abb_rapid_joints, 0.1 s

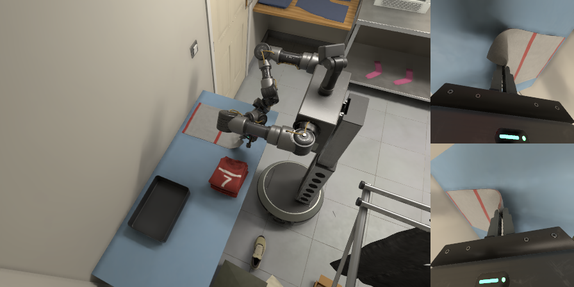R joints 90 5 -130 129 -68 -54 121, 427 -105 102, 51 14 -85, -86 -1 -52, 5. L joints 89 5 -128 130 -74 -55 127, 424 107 102, 52 -12 -85, 85 1 52, 4. Torso joints 829. Base. Camera 97 987 1573, 27 -44 -85, -90 -43 -6
T_ROB_R: MoveAbsJ [90.4,5.3,-129.7,129.4,-67.6,-54.5,121.0], vmax, fine, tool0;
T_ROB_R: g_MoveTo 5.5;
T_ROB_L: MoveAbsJ [88.7,4.7,-128.0,130.0,-74.1,-54.7,127.4], vmax, fine, tool0;
T_ROB_L: g_MoveTo 4.1;
Set_torso [828.7];
Set_base [0.0,0.0,0.0];

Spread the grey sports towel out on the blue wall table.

T_ROB_R: MoveAbsJ [88.2,2.6,-132.0,130.6,-69.9,-56.4,126.8], vmax, fine, tool0;
T_ROB_R: g_MoveTo 7.1;
T_ROB_L: MoveAbsJ [88.0,0.9,-132.1,130.9,-73.2,-55.9,132.6], vmax, fine, tool0;
T_ROB_L: g_MoveTo 0.0;
Set_torso [826.0];
